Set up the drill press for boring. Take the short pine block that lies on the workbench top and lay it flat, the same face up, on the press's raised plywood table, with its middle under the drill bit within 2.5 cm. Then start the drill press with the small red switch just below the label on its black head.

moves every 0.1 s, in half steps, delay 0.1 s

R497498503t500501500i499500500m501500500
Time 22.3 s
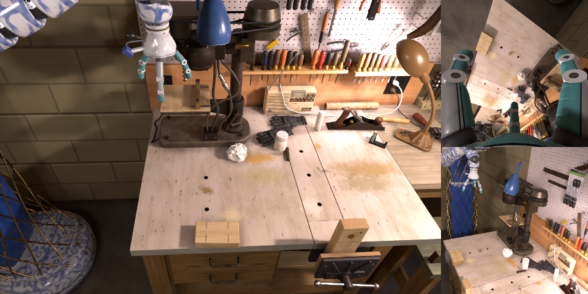C543 R464621448500600500494500600142t500418647i571541647m429541647e402559429

R502500499501504498500t500505500i496498500m504498500
R511508495503510495500
R521518487508518491500
R530528483514526490500t500507502i490494503m510494503
R538534480517532489500t500501500i500499500m500499500
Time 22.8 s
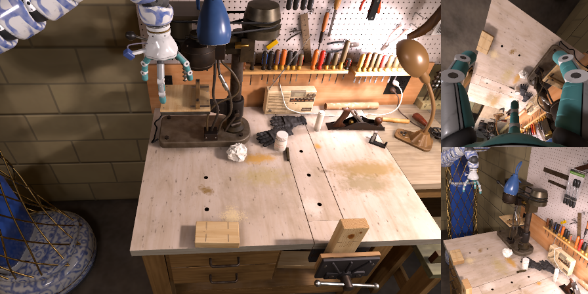C543 R466623447502600502499498600138t500423647i567539647m433539647e402561427

R544538479521536486500t500507502i490494503m510494503
R544540479523536487500t500497499i503501499m497501499
R541542476525536486500t500504501i493496501m507496501
R538542474526538488500t500496499i505503498m495503498
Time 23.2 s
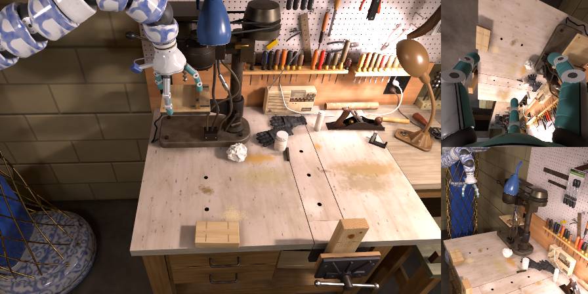C543 R474629444510599512519486597125t500428648i560535649m440535649e403569419

R535546471526538490500t500497499
R533544470526538490500i506504498m494504498
R528546469527536492500e487560441
R523546466527538492500
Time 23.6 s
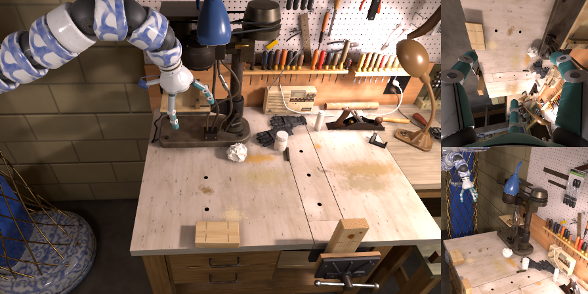C543 R481637439520595524538470587134t500424647i564537647m436537647e402582411

R521546465527538494500
R516546468528538496500
R515548466528538496500
R513546465526538497500e479580464
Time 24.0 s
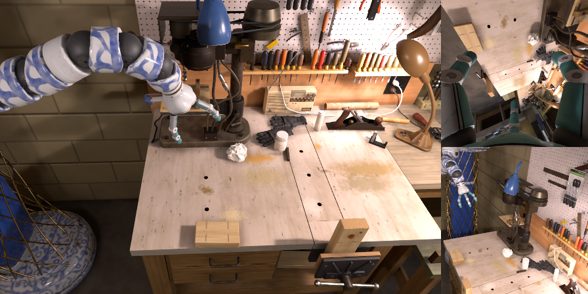C543 R485645433529590533555456570136t500423647i565538647m435538647e399594403

R511546466525538499500
R509542468525538499500
R510544470523540500500
R509546472523540500500
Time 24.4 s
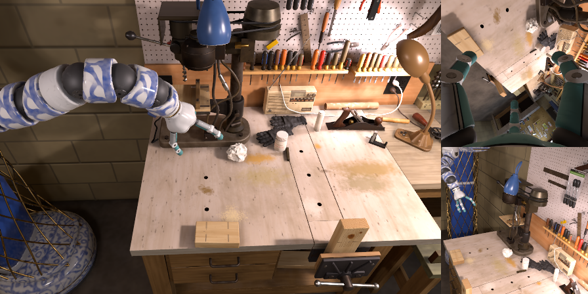C543 R488653427538584539569446548136t500423647i565538647m434538647e396607398

R510542472521540502500
R509542474521540502500
R511540474521540502500
R510542476521542502500
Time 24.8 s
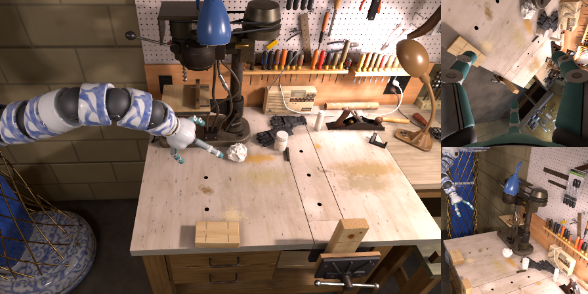C543 R491661422547579540578442523136t500423647i565538647m434538647e392619398

R510544478521542502500
R510542478520542503500
R510544478520542503500
R508544479520542503500
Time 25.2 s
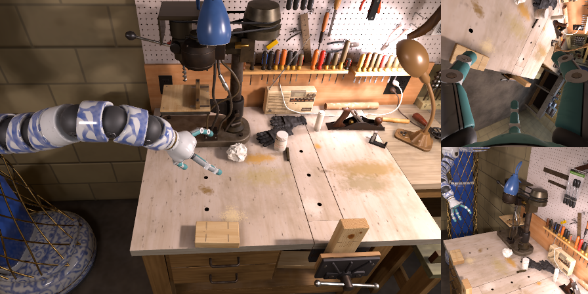C543 R494670416556574536581442492136t500423647i565538647m434538647e389633401

R509544481519542501500
R508548483519542501500
R507548481517542501500
R505546480517542501500
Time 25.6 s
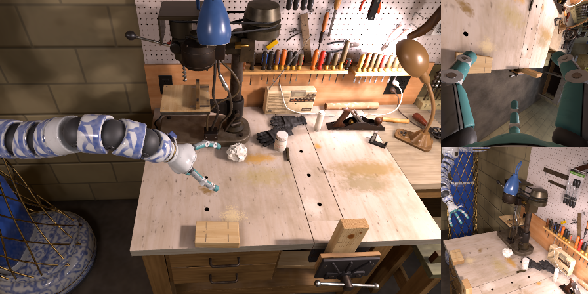C543 R496677413563572531578446468136t500423647i565538647m434538647e387641404

R503548480516542499500
R501548481518544497500
R500546485518544497500
R498544486518544497500
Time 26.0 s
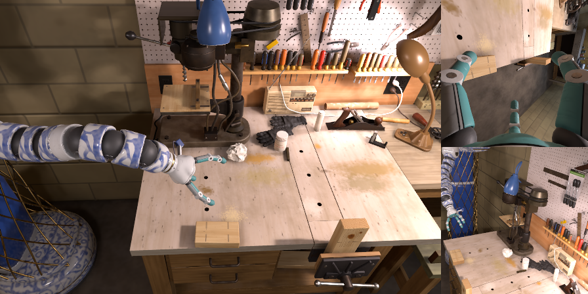C543 R497686409569569522567451444136t500423647i565538647m434538647e384650410

R498544486515542495500
R497540484515542495500
R495538485513540496500
R494532487512534497500
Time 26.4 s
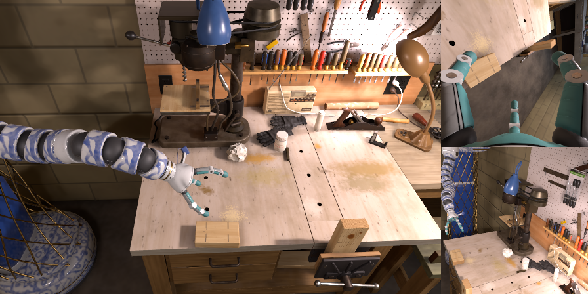C543 R497694406574566511549457424136t500423647i565538647m434538647e381659417

R491528492510526497500
R493520496506518498500
R494510500504510499500
hold
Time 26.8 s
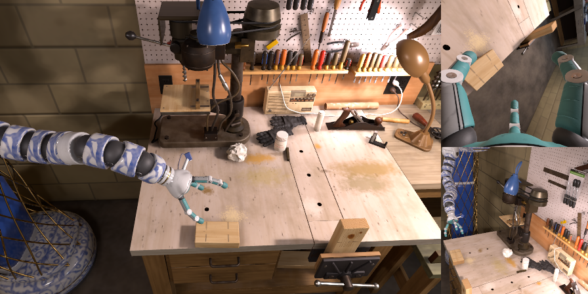C543 R496699403576564502534461414136t500423647i565538647m434538647e379664421

hold
hold
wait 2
R497494503
hold
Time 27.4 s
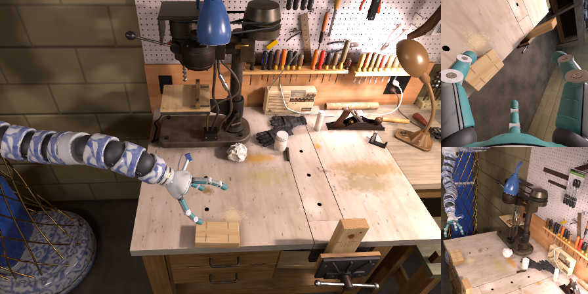C543 R496700403577564501533462414136t500423647i565538647m434538647e379664422

R497494503
hold
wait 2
R499506502
R499520502
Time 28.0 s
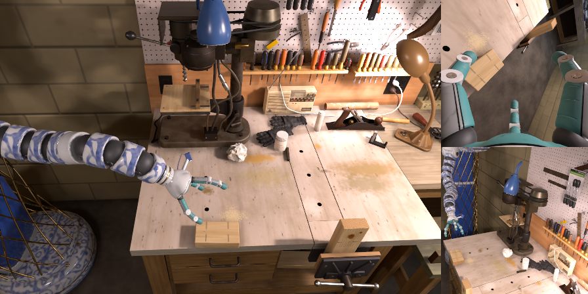C543 R496699403577564501533462414136t500423647i565538647m434538647e379664422

R497526503
Re499512496
R496524501e501526498
R498536501e501544498
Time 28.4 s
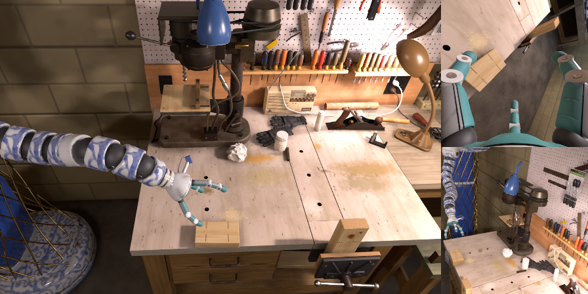C543 R496703403577564501533462414136t500423647i565538647m434538647e378666422

R498548501e503554495
R499550502e503556497
R499552502e501556498
R498554501e501558496
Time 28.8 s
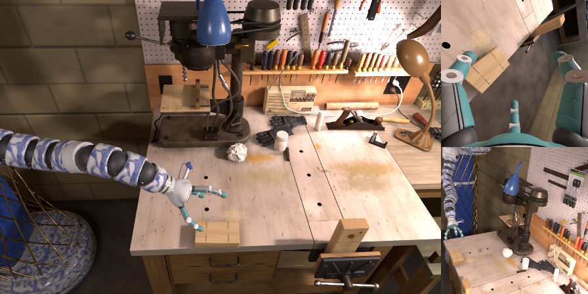C543 R496711403577564501533462414136t500423647i565538647m434538647e378674422

R498554501e501558496
R498550501
R497532503e501536498
R497522503e504534499
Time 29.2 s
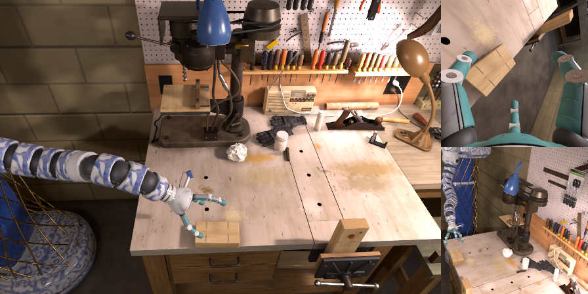C543 R496721403577564501533462414136t500423647i565538647m434538647e378684422

Re504526501
R499504502
hold
hold
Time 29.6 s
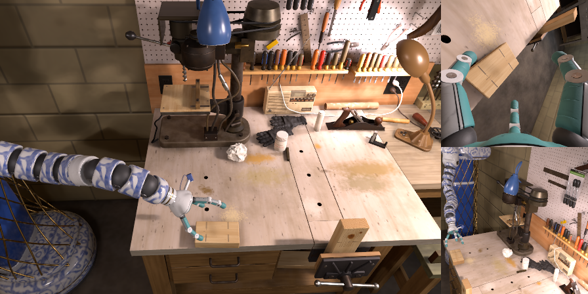C543 R496724403577564501533462414136t500423647i565538647m434538647e379688422

hold
R499498502
hold
R505506503
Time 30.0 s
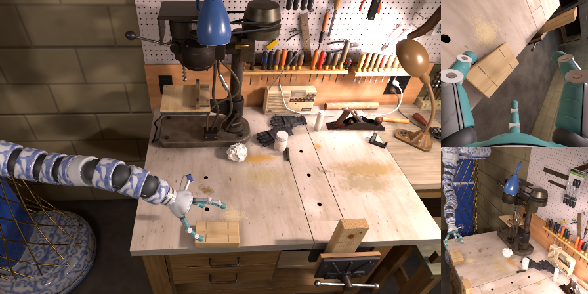C543 R496724403577564501533462414136t500423647i565538647m434538647e379689422

R516522504
R531542507
R545562510e535500469
R547574509e540500467
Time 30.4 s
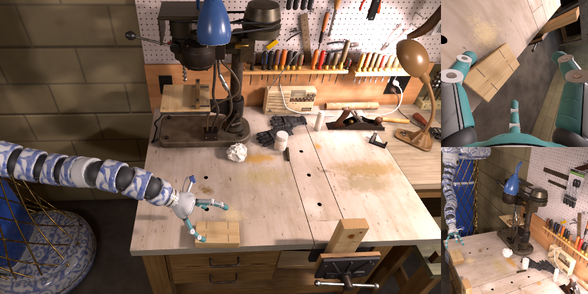C543 R499727403577564501533462414136t500423647i565538647m434538647e380688420

R541574505e540496467
R530568502
R516558499
R510540499
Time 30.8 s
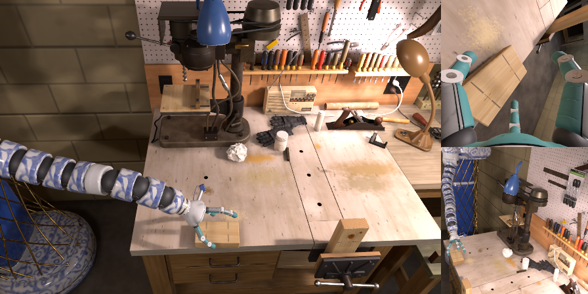C543 R507741405577564501533462414136t500423647i565538647m434538647e387688415

R502524501
hold
hold
R498496501
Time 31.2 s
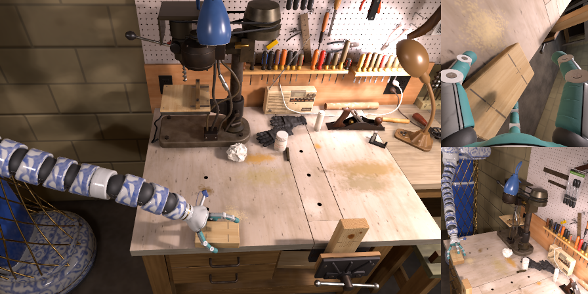C543 R508746404577564501533462414136t500423647i565538647m434538647e389687413

hold
Rt500505500m504498500
Rt500512502m513492503
Rt500512502m518490504
Rt500511502m518490503
Rt500508500m518490501
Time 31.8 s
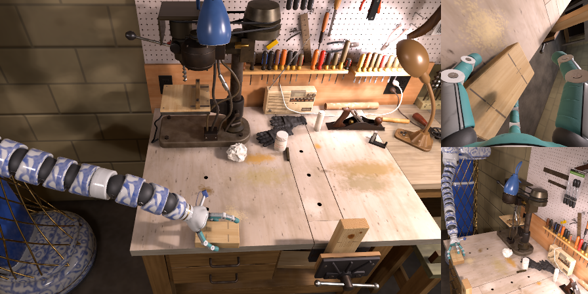C543 R508746404577564501533462414122t500433648i565538647m444532649e389687413

Rt500507500m517489500
Rt500506499m517489499
Rt500508499m516487499
Rt500510500m515486499
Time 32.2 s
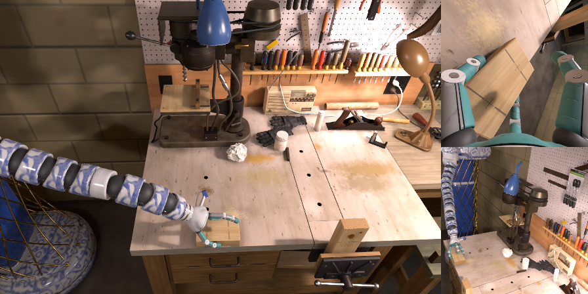C543 R508746404577564501533462414111t500437648i565538647m456528650e389687413

Rt500515500m513486498
Rt500521500
Rt500525500
hold
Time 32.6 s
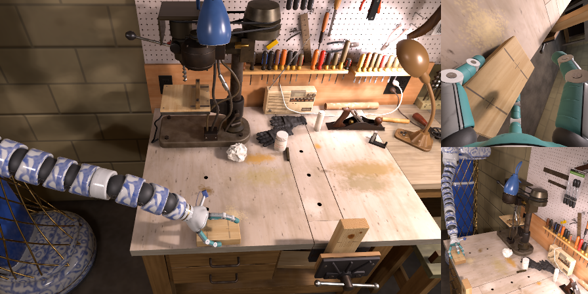C543 R508747404577564501533462414109t500438647i565538647m459528651e389687413

hold
R497478503
R497458503
R492430509498498501500
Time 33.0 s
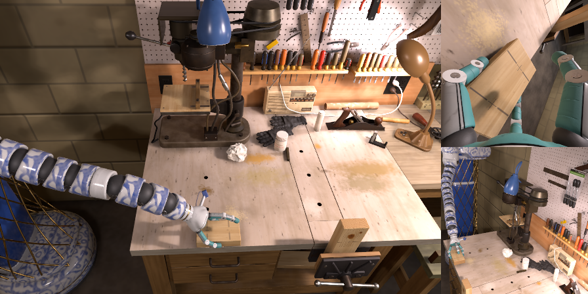C543 R508746404577564501533462414109t500443648i565538647m457532650e389687413

R484414517498494501500
R471406529500488500500
R457410540500484500500
R440422551500478500500
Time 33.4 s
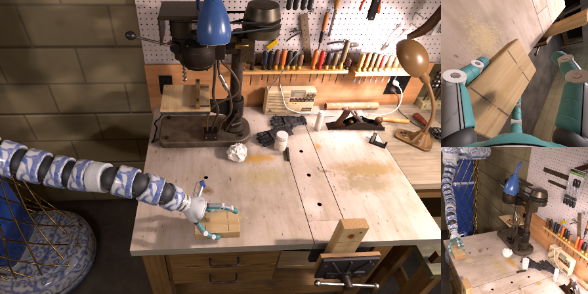C543 R506733407577564503535461415109t500443648i565538647m457532650e386687417

R424434566500472500500
R414440577500466500500
R408446583500464500500
R406444586500462500500
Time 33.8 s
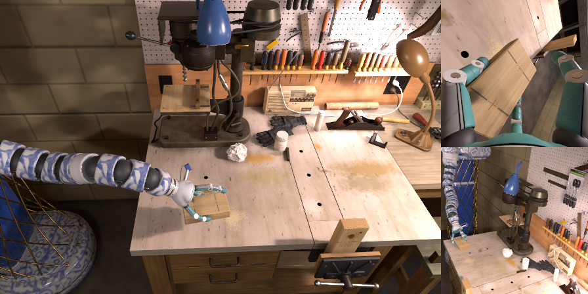C543 R495721417575564514548461421109t500443648i566538647m457532650e378689425

R405444588500462500500
R406444586500462500500
R406444586501462502500
R407446588501462502500
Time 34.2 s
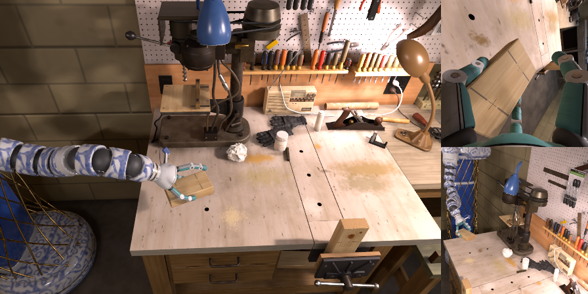C543 R479711431571564530563461433109t500443648i566538647m457532650e371690433

R407444588501462502500
R408444590501462502500
R407444588501460502500
R420452576500466500500e487488514
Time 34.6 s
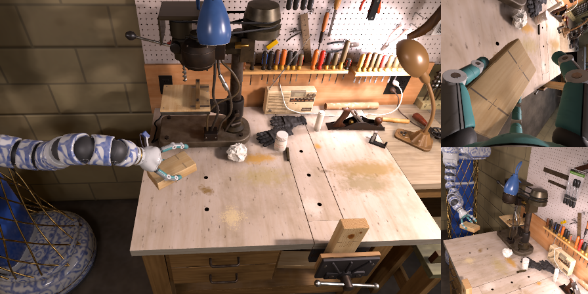C543 R463702446563564544576461448109t500443648i566538647m457532650e366688439

R446466551500476500500e493508475
R470482532500486500500e498526436
R477488521499490502500e499528417
R478490519501492502500e499518434
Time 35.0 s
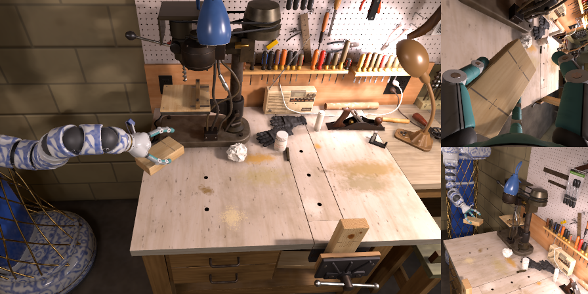C543 R452696457556564553583461461109t500443648i566538647m457532650e363689438

R478488519501492502500e499506463
R480488516500492500500e501500481
R482488516500492500500e502498491
R484490515500494500500e500498494
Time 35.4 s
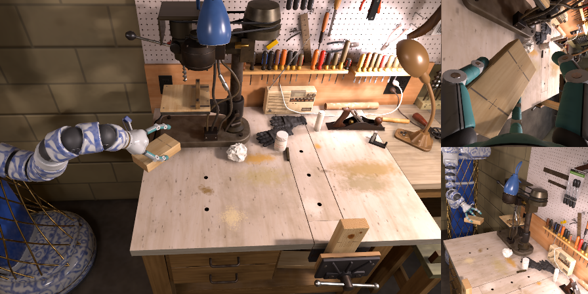C543 R449694459553564555585461464109t500443648i566538647m457532650e363691429

R486490515500494500500e500498494
R486490515500494500500e502498491
R484490515500494500500e501498489
R484488515500494500500e500498485
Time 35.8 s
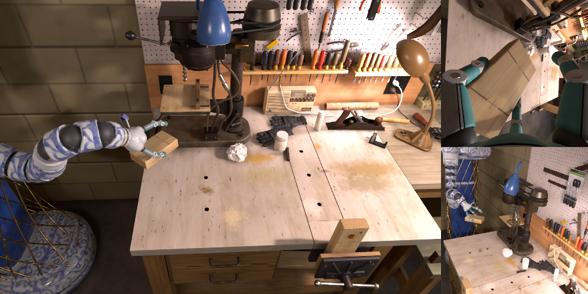C543 R447693462551564557586461467109t500443648i566538647m457532650e363691428

R476484526500490500500e502496479
R459472554500480500500e507490469
R448462586501468502500e517480466
R449458611500462500500e530470474
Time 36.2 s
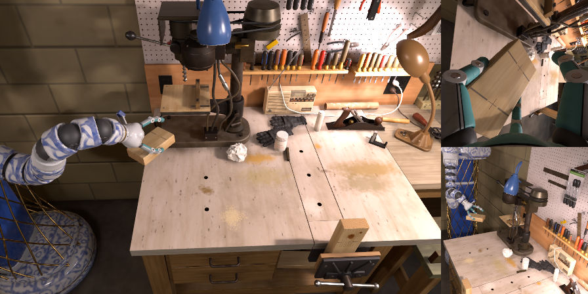C543 R443691466547564560588461473109t500443648i566538647m457532650e363691425

R463460623500460500500e544460485
R481470628500462500500e554456501
R500476629501464502500e562452519
R519480630502466499500e567456549
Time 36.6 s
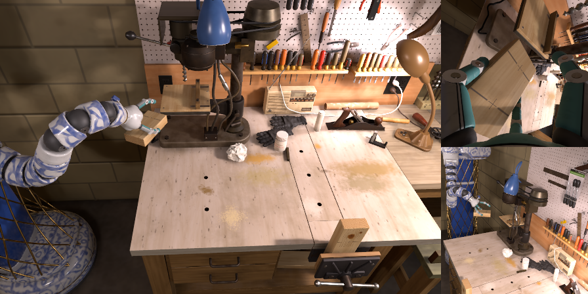C543 R436685486532565569592462493109t500443648i566538647m457532650e369685423

R532486630502468499500e571458577
R539492632500470500500e570462596
R543494631500472500500
R542494627499474498500
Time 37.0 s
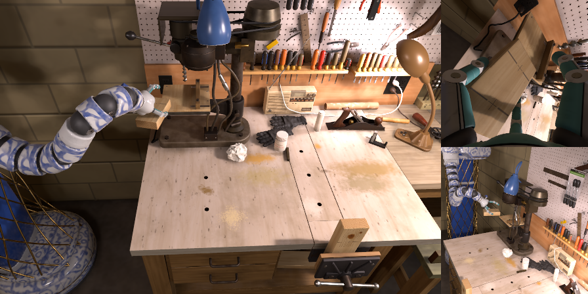C543 R441683511516565575592462513109t500443648i566538647m457532650e384676438

R538496616499476498500
R530496593499480498500
R520498569499486498500
R512496540
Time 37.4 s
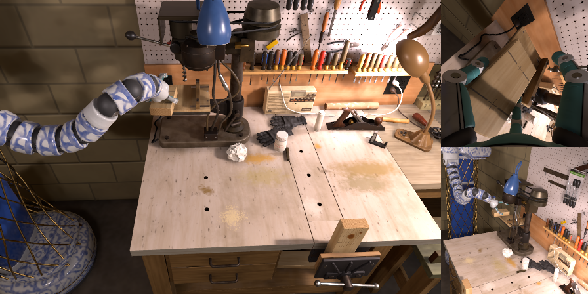C543 R447683528505564576589463525109t500443648i566538647m457532650e391670450

hold
hold
hold
hold
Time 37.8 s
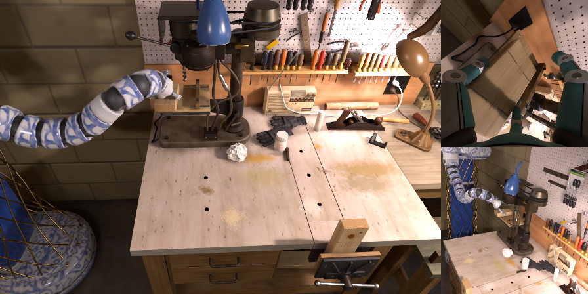C543 R449683533503564576588462528109t500443648i566538647m457532650e393668454

hold
hold
R496500501
hold
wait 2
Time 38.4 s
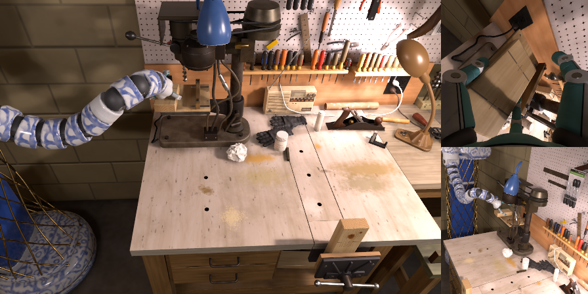C543 R449683533504564576588462528109t500443648i566538647m457532650e393668454

R498500521
R496504543
R496508570
R496512585499500498500
R495520583
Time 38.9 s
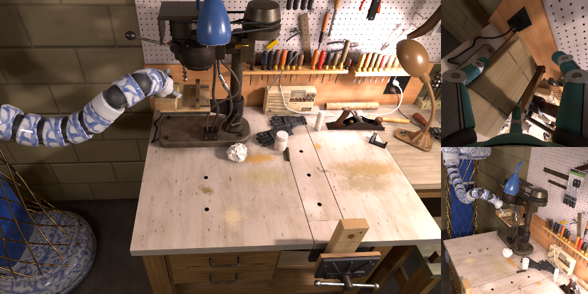C543 R449684539503564576588462528109t500443648i566538647m457532650e393668459

R496526570499500498500
R496528549
R496528530
hold
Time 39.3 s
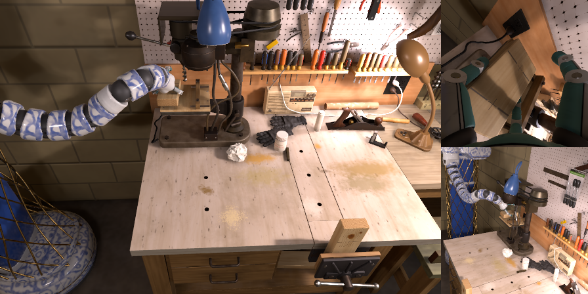C543 R448689551503564576588462528109t500443648i566538647m457532650e392669469

R497508505
hold
hold
Rt500493501m490506500
